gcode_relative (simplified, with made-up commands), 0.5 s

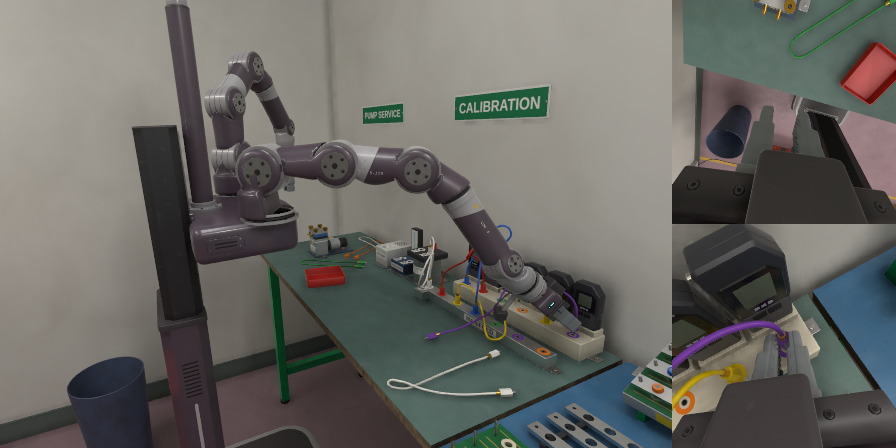R 636 -517 79, 70 -25 -67, -35 -94 -1, 12. L 295 395 304, 0 0 -100, 10 -99 0, 23. Base. Camera -150 -1020 533, 40 88 -25, 91 -42 -5

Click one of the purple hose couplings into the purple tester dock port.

T1 G91 G1 X0.3 Y1.2 Z0.6 A0.0 B0.0 C0.0 S0.0
